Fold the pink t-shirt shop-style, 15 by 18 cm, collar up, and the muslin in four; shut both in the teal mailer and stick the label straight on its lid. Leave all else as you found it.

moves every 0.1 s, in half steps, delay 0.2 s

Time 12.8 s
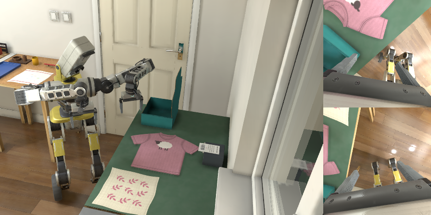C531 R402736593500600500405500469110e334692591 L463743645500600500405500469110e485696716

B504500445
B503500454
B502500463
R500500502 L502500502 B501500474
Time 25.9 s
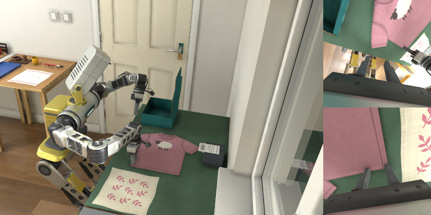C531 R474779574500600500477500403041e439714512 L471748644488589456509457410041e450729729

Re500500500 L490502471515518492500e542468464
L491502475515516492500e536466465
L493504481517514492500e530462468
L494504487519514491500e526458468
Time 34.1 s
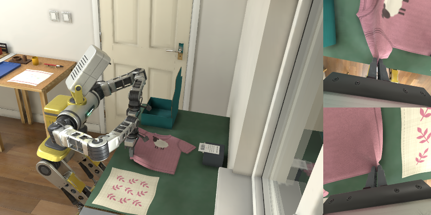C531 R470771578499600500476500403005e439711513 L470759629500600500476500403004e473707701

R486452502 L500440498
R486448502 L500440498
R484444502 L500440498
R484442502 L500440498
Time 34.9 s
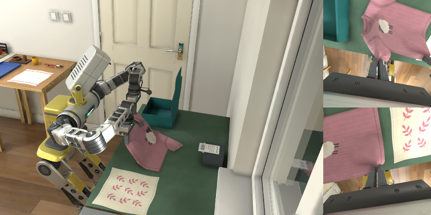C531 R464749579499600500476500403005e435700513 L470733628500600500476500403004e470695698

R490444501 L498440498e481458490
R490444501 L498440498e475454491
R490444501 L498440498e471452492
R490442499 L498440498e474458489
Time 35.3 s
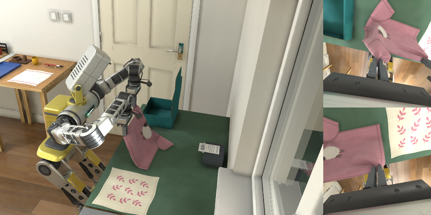C531 R461737579499600500476500403005e433694514 L470720628500600500477500403004e468688696

R492442499 L498440500e482468486
R492442499e483464508 L498442500e478466487
R492442501e475456511 L498440498e472462486
R490440501e470452514 L494440499e476466483
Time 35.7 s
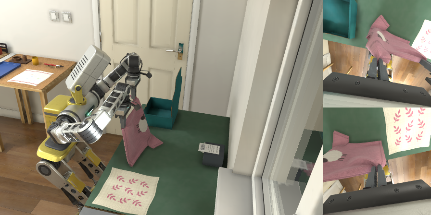C531 R459724579499600500476500403005e431688516 L469707627500600500477500403004e462679694

R492440499e470454514 L494440499e481472480
R494440499e470456516 L496440499e469464482
R494440499e470458518 L496440499e449450482
R492440499e470460520 L496442501e435444480
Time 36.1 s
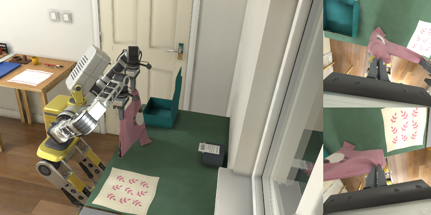C531 R457711579499600500476500403005e425678519 L468694627500600500477500403004e457672691

R494444501e472464520 L494448499e432448477
R496452499e480474519 L496454499e434456474
R498464498e486482514 L498466498e446466475
R498476500e487486510 L498476500e459476479
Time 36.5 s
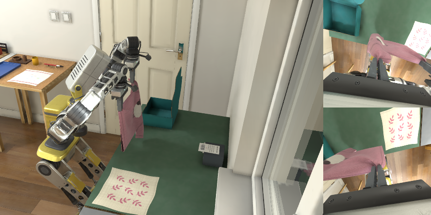C531 R456698579499600500477500403005e419670523 L467682627499600500477500403004e445661686

R500488500 L500488500e478488489
R500496500
L500500500
hold
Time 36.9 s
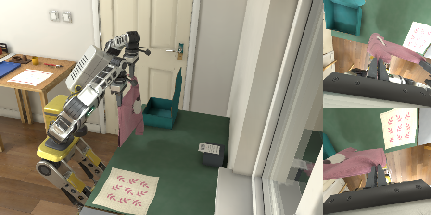C531 R455692579499600500476500403005e417667526 L467676627500600500477500403004e436656682

hold
hold
hold
hold
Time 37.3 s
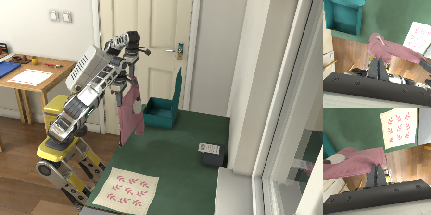C531 R455692579499600500476500403005e417667526 L467676627500600500477500403004e436656682

hold
hold
hold
hold
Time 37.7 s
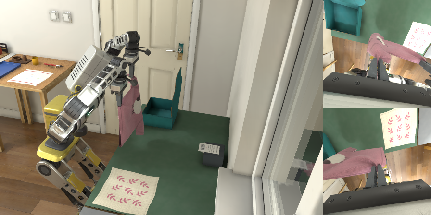C531 R455693579499600500476500403005e417667526 L467676627500600500477500403004e436656682

hold
hold
hold
hold
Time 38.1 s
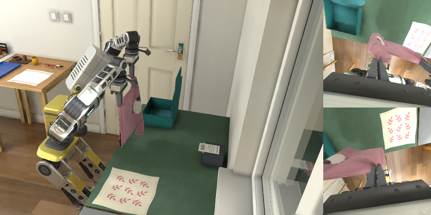C531 R455693579499600500476500403005e417667526 L467676627500600500477500403004e436656682

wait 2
L500502500
Re499492494 Le501490506
R500502500e501486490 Le499482510
Re500482488 Le500476514
Re500480486 Le502476514
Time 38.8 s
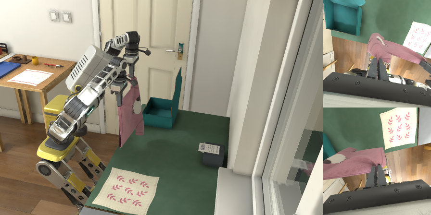C531 R455692579499600500477500403005e417666525 L467676627500600500477500403004e436655683

Re502476486 Le504472516
Re502474486 Le504468518
Re504472485 Le504466518
Re504472485 Le504466516
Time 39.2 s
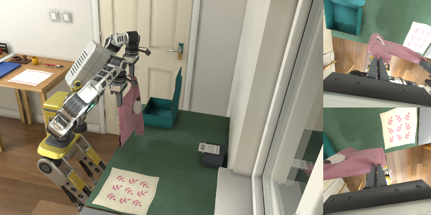C531 R455693579499600500476500403005e417662523 L467676627500600500477500403004e436650686

Re504472485 Le504466514
Re504472487 Le506466513
Re504470487 Le506466511
Re503472490 Le505468509
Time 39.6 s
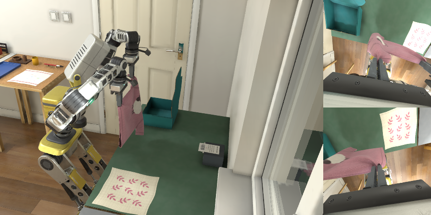C531 R455693579499600500476500403005e418656520 L467676627500600500477500403004e437642689

R500498500e503476492 Le505472507
Re503480494 Le505476505
Re503484494 L500498500e504482503
Le502488502
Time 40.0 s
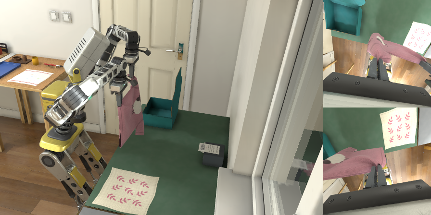C531 R455693579499600500476500403005e419650518 L467676627500600500477500403004e438635692

hold
hold
hold
hold
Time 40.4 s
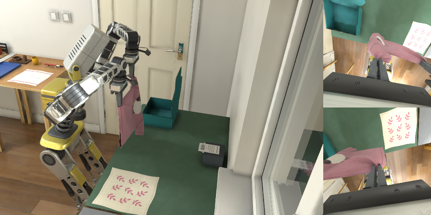C531 R455693579499600500476500403005e419647517 L467676627500600500477500403004e439633692

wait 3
R496500501502500502500 L496500501501500504500
R490500503503500506500 L490500503503500508500e514504502
R482502504504500512500 L484502504504500512500e521508503
R476502505502500516500 L478502505504500514500e521510503
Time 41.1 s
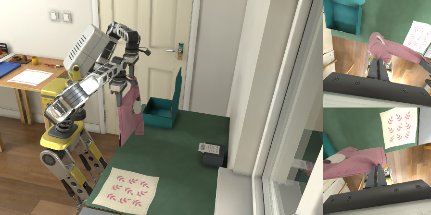C531 R455693579498600501476501403005e419648517 L466676627498600500477500403004e439633692

R473502506505500520500 L473502506504500518500e523514503
R471502508505500522500 L469502506505502522500e529518502
R469502506505500522500 L469502508505502522500e531522504
R469502506505500522500 L469502508505500522500e529522502
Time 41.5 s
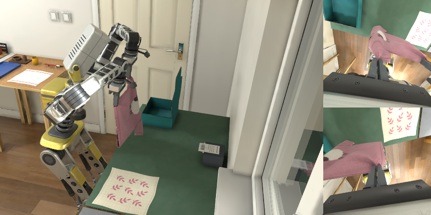C531 R449693580486599504476501403005e420648517 L461677628487599504477500403004e444635693

R469502506505500522500 L469502508505500522500e520514501
R469502506505500522500 L469502506505500524500
R469502508505500522500 L469502506505500524500
R469502508505500522500 L471502506505500522500
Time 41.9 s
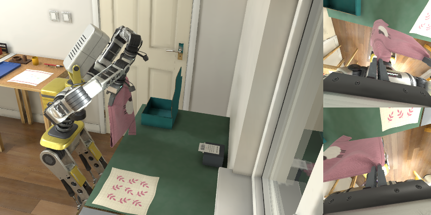C531 R443694582470595507476500403005e422650516 L454677630471595507476500403004e449639694

R473502506505500520500 L473500508505500520500e520518501
R476500505504500518500 L475500507504500518500e535530503
R482500504504500514500 L482500504504500514500e536532501
R486500504503500510500 L488500504503500510500e528526500
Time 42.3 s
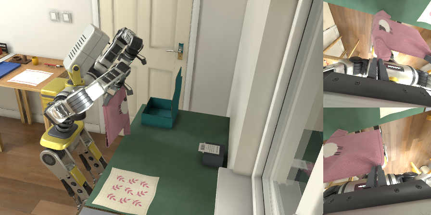C531 R436694583457589511476500403005e424653516 L448677631457589510476500403004e452641694

Le516516500
R498500500
hold
hold
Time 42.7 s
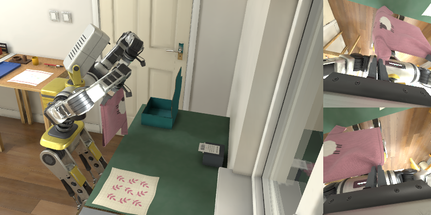C531 R434694584451587512476501403005e424654515 L446678632452587512476500403004e458647694

hold
hold
hold
hold
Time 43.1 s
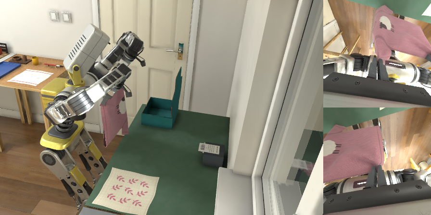C531 R434694584452587512476501403005e424654515 L446678632452587512476500403004e458647694

hold
hold
hold
hold
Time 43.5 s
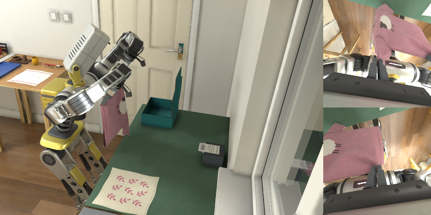C531 R434694584452587512476501403005e424654515 L446677632452587512476500403004e458647694

hold
hold
hold
hold
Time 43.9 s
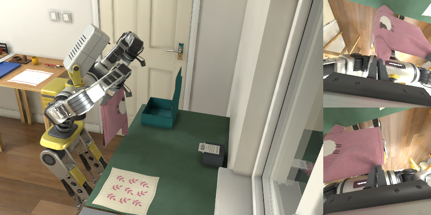C531 R434694584452587512476501403005e424654515 L446677632452587512476500403004e458647694

hold
hold
hold
hold
hold
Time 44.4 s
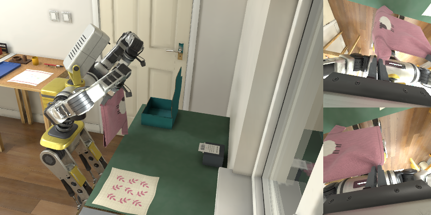C531 R434694584452587512476501403005e424654515 L446677632452587512476500403004e458647694

hold
hold
hold
hold
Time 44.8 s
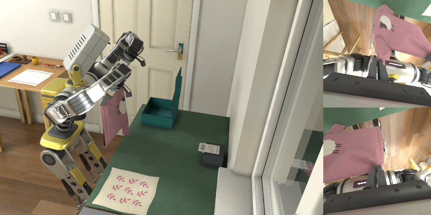C531 R434694584452587512476501403005e424654515 L446677632452587512476500403004e458647694

R502508500 L502508498
R504518499 L504516497
R508528497e506506499 L508528497
R512536496e508508499 L512536496
R516542496e512514500 L516542496498500500500
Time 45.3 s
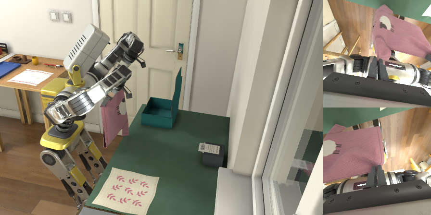C531 R435697584451587512476501403005e425655515 L446680632452587512476500403004e459647694

R520546495498500500500 L520546495
R522546495 L524546495
R524544495 L525544493
R527540492 L529542492
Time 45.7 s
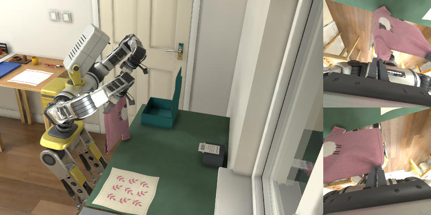C531 R438706583451586512477500403005e427657514 L450689631451587511476500403004e462651694

R531540492 L533540492
R533538494 L535538491
R533536494e515514506 L537538491e514512486
R535536491e515512510 L539536491
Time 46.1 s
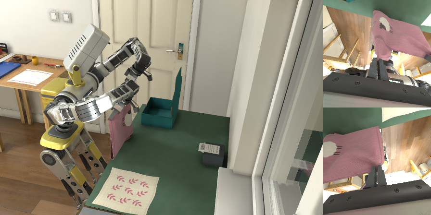C531 R444715581451586512477500403005e431663514 L457698629451587511476499403004e466655693

R535536491 L541534491
R535534491 L541536491
R535534491 L539536491
R535534491 L539534491
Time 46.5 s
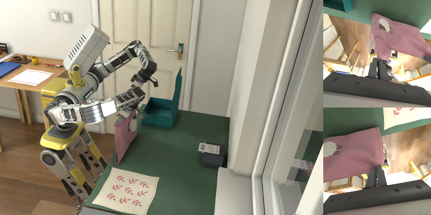C531 R452722579451586512476500403005e435666516 L465706627451587511476499403004e469658690

R535534491 L539534491
R535532491 L539534491
R535532491 L539532491
R537532491 L541532491e511514478
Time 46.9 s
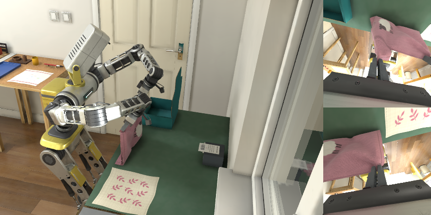C531 R459730578451586512477500403005e438671518 L474713625451587511476500403004e473663686

R537530491 L541532489e511512474
R537530491 L541530489
R537530493e516514518 L541530491
R535526493 L539528491
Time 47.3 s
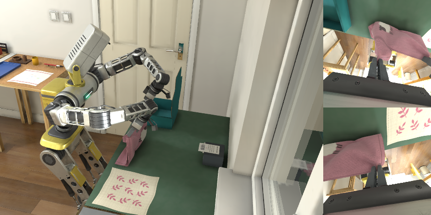C531 R467736576451586512477500403005e442676520 L482720622451587511476499403004e476666681

R529522494 L533524492
R522516495 L525516493
R516512496 L518510496
R508506497 L510506499
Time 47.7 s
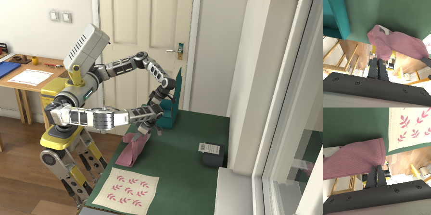C531 R474742574451586512476500403005e445679524 L490726621451586511476499403004e479671676

hold
hold
hold
hold
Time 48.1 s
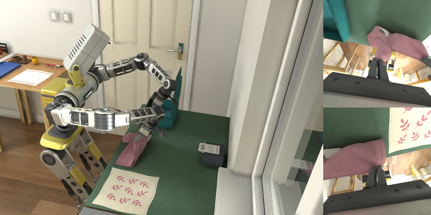C531 R476743574451586512477500403005e446680525 L492727620451587511476499403004e479672674

hold
hold
hold
hold
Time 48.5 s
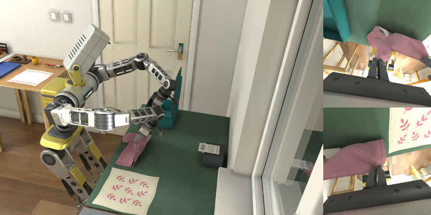C531 R476743574451587512476500403005e446680525 L492727620451587511476499403004e479672674

hold
hold
R506504499 L506504499500500498500
R512510498500500498500 L514510496499500496500
R518518496 L524518495499500494500
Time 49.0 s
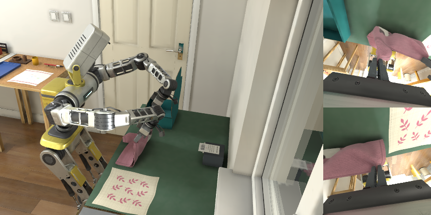C531 R476743574451587512476500403005e446680525 L492727620452587511476499403004e479672674

R524524495499500496500 L531524494499500492500
R527530494499500496500 L539528491499500490500
R531532492499500494500 L543532490499500490500
R533534492 L545534490496500488500
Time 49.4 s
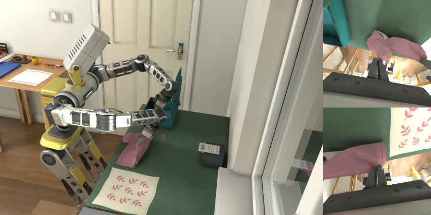C531 R480747573453588511477500403005e448683526 L498731619456589511476500403004e480674672

R533532492499500496500 L545536490496500488500
R533532494497500494500 L543534490498500488500e503514475
R533530492497500494500 L543536490498500488500e503514473
R531530492499500494500 L543536490498500486500
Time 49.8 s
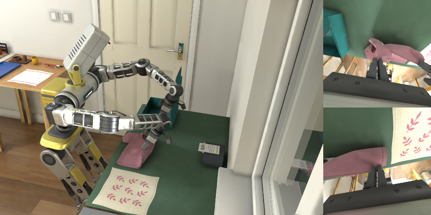C531 R487754571456589511477500403005e450687530 L507738617463592509476500403004e481678667

R531530492499500494500 L543536490496500486500
R531530494499500492500 L543536490496500484500
R531530494497500490500 L541538491496500482500
R531530494497500490500 L541538491496500482500
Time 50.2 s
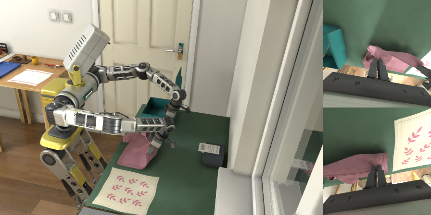C531 R494761569459591510476500403005e452692534 L516746615472596507476500403004e482682662

R531530492499500492500 L541538491496500482500
R531528492499500492500 L541538491495500480500
R531528492497500490500 L541540491495500480500
R531528494497500490500 L541540491495500480500
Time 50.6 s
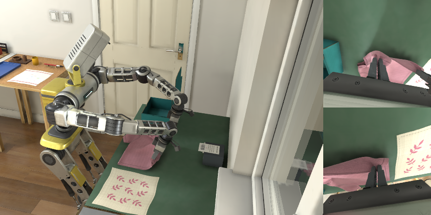C531 R501767568465593509477500403005e454696539 L525754613484599504476500403004e482686660

R531528494499500490500 L539540491496500482500
R527524494499500492500 L535536491496500484500e498514486
R524520495497500492500 L529532492496500486500
R518514496 L524522495498500488500
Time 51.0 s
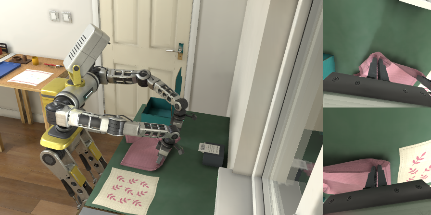C531 R507773566472596507476501403005e455701545 L534763611498600501476500403004e482691657

R512510496499500496500 L516516496499500492500
R506506499 L508508497
L502502498500500498500
hold
